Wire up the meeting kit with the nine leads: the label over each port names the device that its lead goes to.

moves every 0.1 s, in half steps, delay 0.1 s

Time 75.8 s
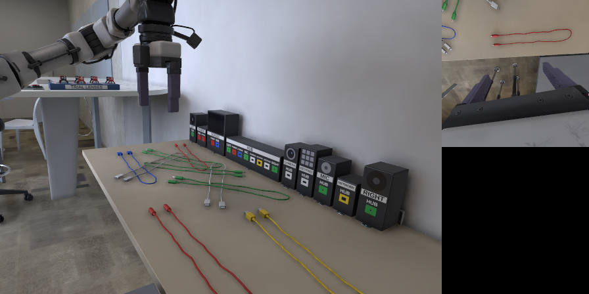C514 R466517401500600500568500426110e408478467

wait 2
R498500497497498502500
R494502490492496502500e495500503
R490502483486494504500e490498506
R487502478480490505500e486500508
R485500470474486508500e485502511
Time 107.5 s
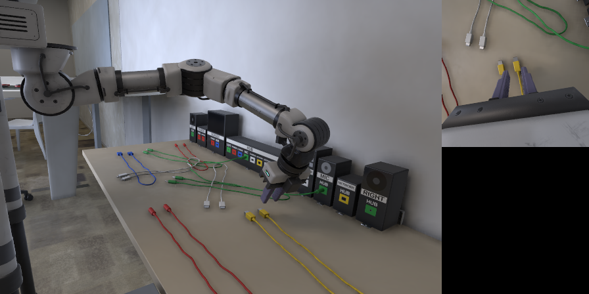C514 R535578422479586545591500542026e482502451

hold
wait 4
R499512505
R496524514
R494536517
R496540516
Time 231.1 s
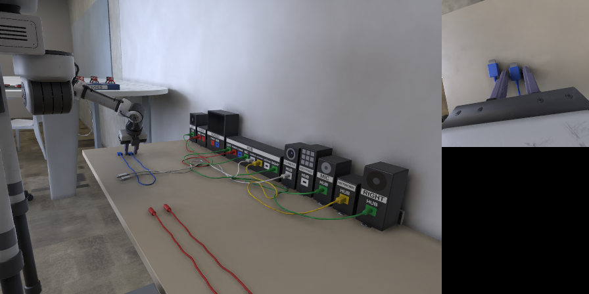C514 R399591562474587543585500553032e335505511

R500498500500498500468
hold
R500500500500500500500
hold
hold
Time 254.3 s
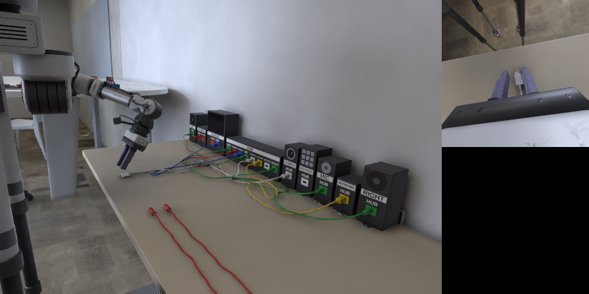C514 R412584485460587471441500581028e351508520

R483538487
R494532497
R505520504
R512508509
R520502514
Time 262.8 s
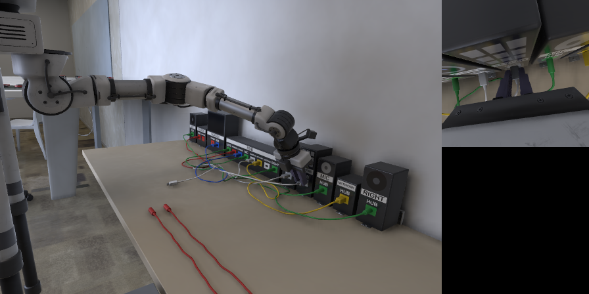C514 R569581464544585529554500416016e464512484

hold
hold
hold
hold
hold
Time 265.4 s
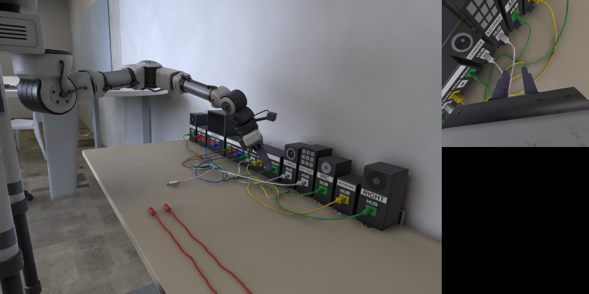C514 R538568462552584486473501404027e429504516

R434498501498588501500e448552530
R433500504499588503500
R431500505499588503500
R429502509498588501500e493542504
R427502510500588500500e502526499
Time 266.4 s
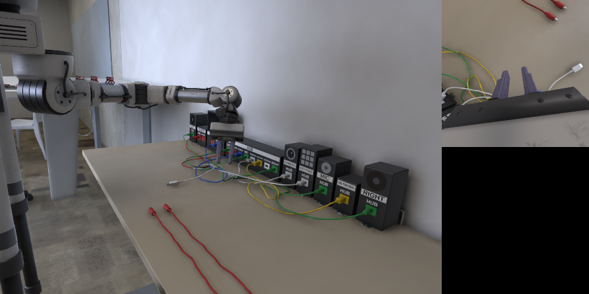C514 R501568466485585450404500528027e423519519

R430504522502588499500e515492494
R432506523502588499500e511466496
R432506523502586499500e507430496
R429506525502586499500e500410496
R427512526500582500500e490434499
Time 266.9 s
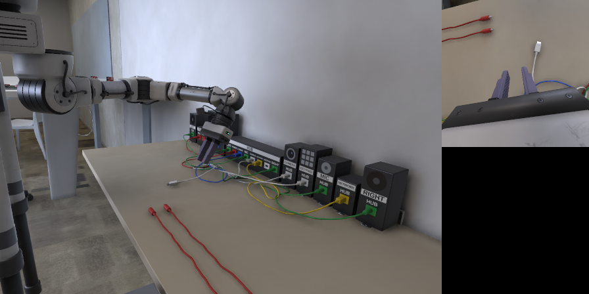C514 R483569472456587477453500588027e425507518

R429524525500562500500e479478508
R437538518500538500500e467504515
R458542511500518500500
R481536504
R496520500
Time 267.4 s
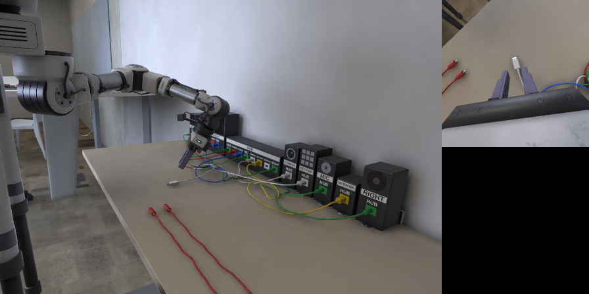C514 R468577476451587496492500600027e420506521

hold
hold
hold
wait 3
R490510499500496496500
R481520499500490488500
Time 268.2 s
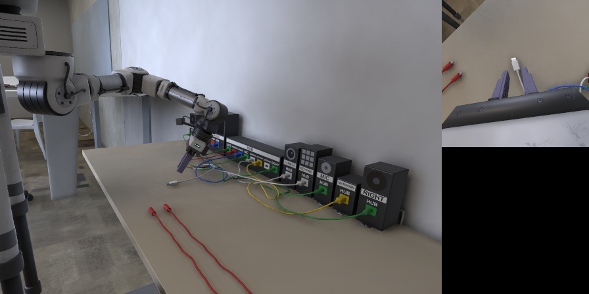C514 R467579476451587496492500600027e419507521

R478530499502486483500
R483536498502484480500e453508515
R489538497503488485500
R495534499
R500526500
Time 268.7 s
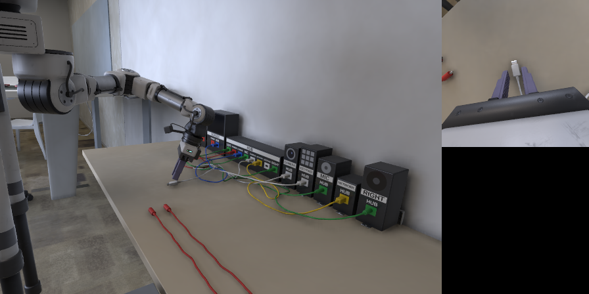C514 R463587476464593493481500598027e409510524

R503518501
R500510500
hold
hold
hold
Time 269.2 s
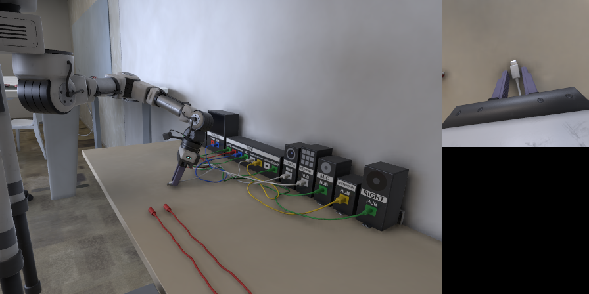C514 R463591476464593493481500598027e410512524

R500500500500498500473
hold
R500500500500500500500
hold
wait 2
R500484500
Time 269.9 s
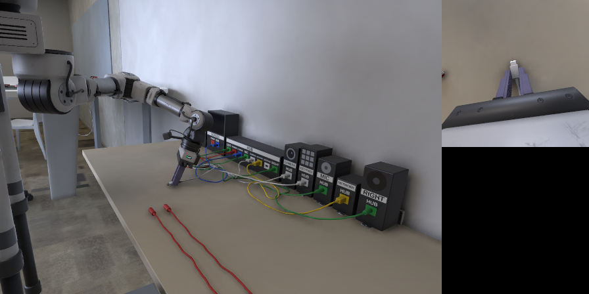C514 R463591476464593493480500598016e410512524

R500458500
R504432500500488500500e488462500
R512414500499466503500e484452500
R523418500499444505500e482462501
R534442499498428504500e487480501
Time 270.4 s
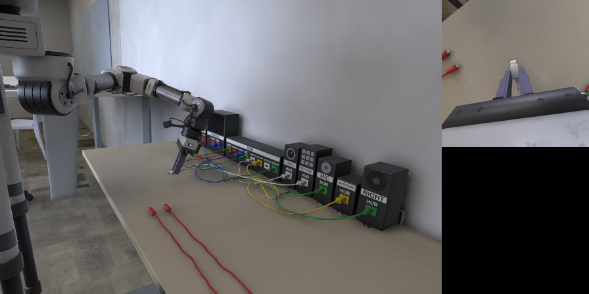C514 R465575476465593487465500594016e407503524

R542468501498420504500e485492502
R549480504498418504500e483494503
R553486504497418502500e483498503
R556490505497418502500e481498504
R557496506495418503500e483498503
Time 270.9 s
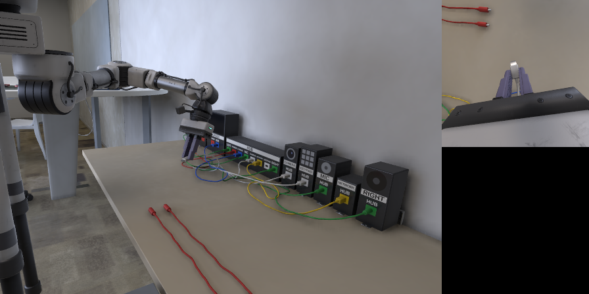C514 R477568477481591463411500546016e403502525

R558498508494418501500e479494503
R558500508496416500500e480494502
R557500511497416499500e478486501
R558504513497418499500e481478499
R559504514496418498500e493470495
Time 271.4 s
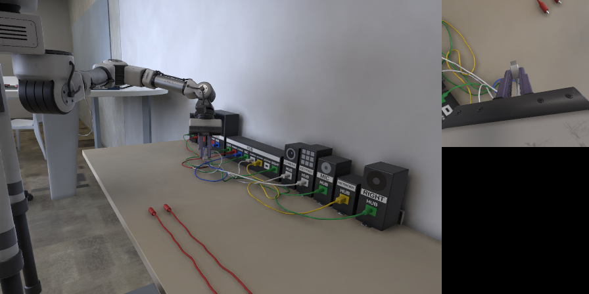C514 R492567479512589456404500473016e398499525

R557504515496416498500e499460491
R557504518498416497500e505442485
R555504519498418497500e516446484
R553506520498420497500e529446478
R550506519498422497500e542436469
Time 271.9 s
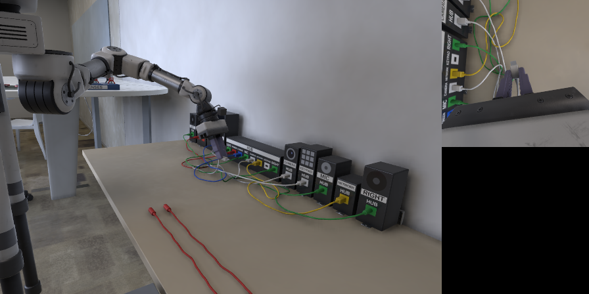C514 R507569484542587474448500415016e402486522

R546506520500426496500e545456474
R543504519500428496500e540506493
R544508523500424496500e539562512
R548510527501418495500e550578510
R557516531503418494500e576562491
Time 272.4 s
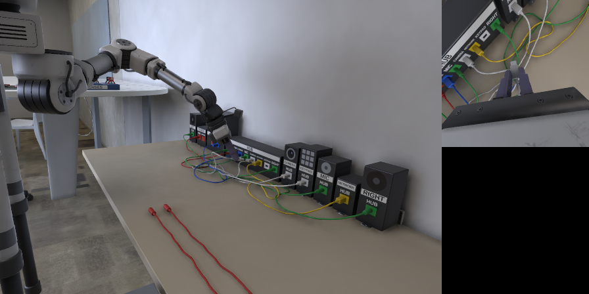C514 R519571489552585507513500401016e413491520

R566522534504424495500e592544475
R568536537502450496500e580542474
R562544536e560542479
R545540529500496500500e532532488
R529526518
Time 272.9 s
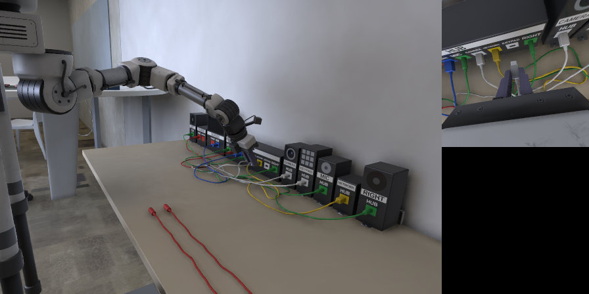C514 R535579498546583530555500416016e431501515

R512514509
hold
hold
hold
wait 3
R503500501
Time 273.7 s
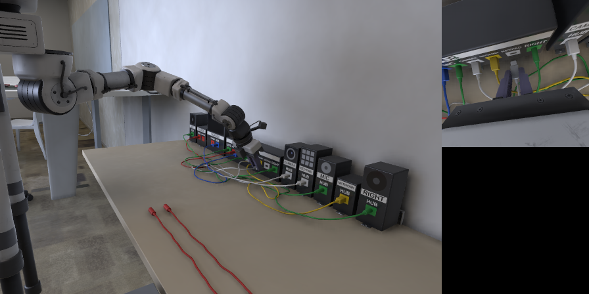C514 R538581500546583530554500416016e432503514

R508498502499504498500
R513498502
R512500505
R509500504
R508500507
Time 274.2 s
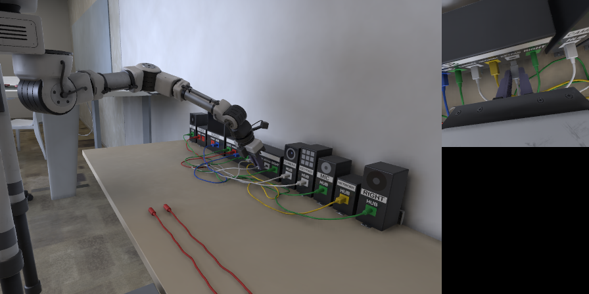C514 R540581500547583529553499415016e433504514

R510500506
R510500506
R510500506
R511500507
R511500507
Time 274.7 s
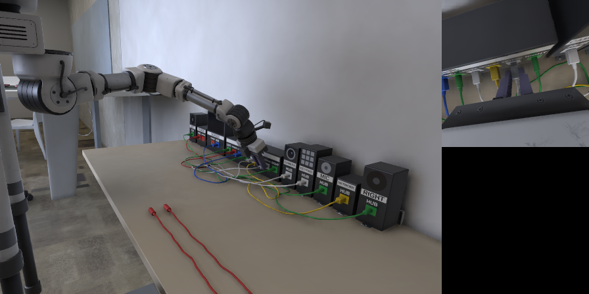C514 R542581502547584529553499415016e434505513

R514500508
R518500511e510500494
R518500511e510500494
R519500512501502497500e509502495
R522500515
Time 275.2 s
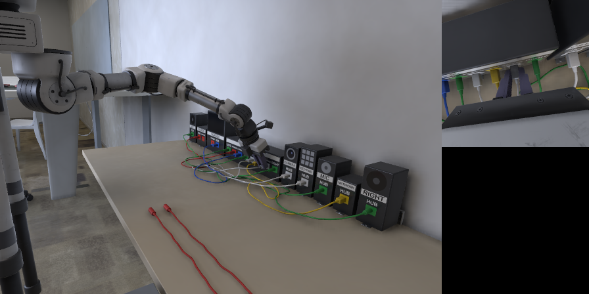C514 R544581502545585528553499415016e436505512

R501504502500500500500
R501502502502500496500
hold
hold
hold
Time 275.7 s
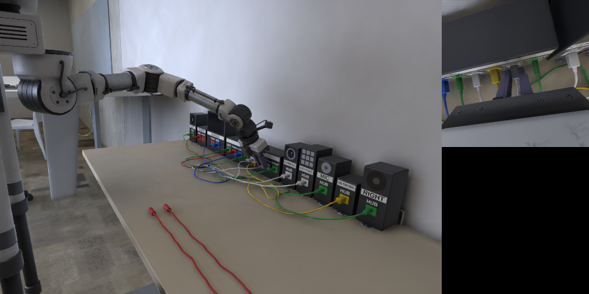C514 R544581502546584529553499415016e435505513

hold
R501500502501502497500
R498500501
R497500499
hold
hold
